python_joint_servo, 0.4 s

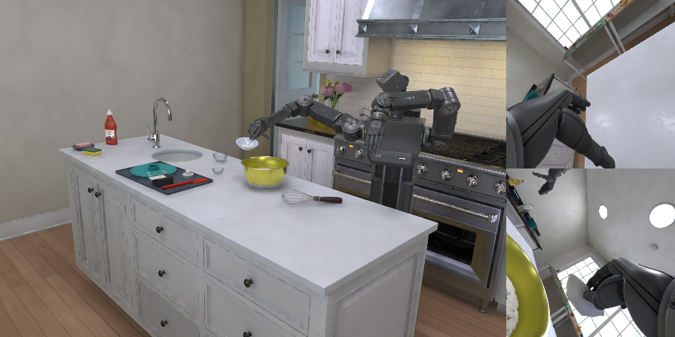R joints 47 119 -77 84 44 56 39, 380 -634 206, 85 -1 -53, 49 42 77, 0, tips 13 39 102, 16 51 106, 2 47 104, -8 36 47, -18 35 43. L joints 134 6 -116 76 104 -68 66, 572 -34 275, 0 0 -100, -100 0 0, 81, tips 13 10 103, 18 -89 104, 3 -90 105, -11 -90 102, -24 -88 86. Torso joints 701. Base. Camera 2339 239 711, -87 -39 -29, -41 91 2
right.servo_j([0.813, 2.072, -1.352, 1.458, 0.762, 0.985, 0.678])
right.gripper.move(0.000)
right.move_thumb(0.013, 0.039, 0.102)
right.move_index(0.016, 0.051, 0.106)
right.move_middle(0.002, 0.047, 0.104)
right.move_ring(-0.008, 0.036, 0.047)
right.move_little(-0.018, 0.035, 0.043)
left.servo_j([2.344, 0.107, -2.024, 1.327, 1.816, -1.182, 1.144])
left.gripper.move(0.081)
left.move_thumb(0.013, 0.010, 0.103)
left.move_index(0.018, -0.089, 0.104)
left.move_middle(0.003, -0.090, 0.105)
left.move_ring(-0.011, -0.090, 0.102)
left.move_little(-0.024, -0.088, 0.086)
torso.move(0.701)
base.move(0.000, 0.000, 0.000)

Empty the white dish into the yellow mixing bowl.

right.servo_j([0.867, 2.146, -1.341, 1.620, 0.656, 0.845, 0.328])
right.move_thumb(0.015, 0.061, 0.089)
right.move_index(0.016, 0.030, 0.096)
right.move_middle(0.004, 0.036, 0.097)
right.move_ring(-0.008, 0.035, 0.048)
right.move_little(-0.018, 0.034, 0.044)
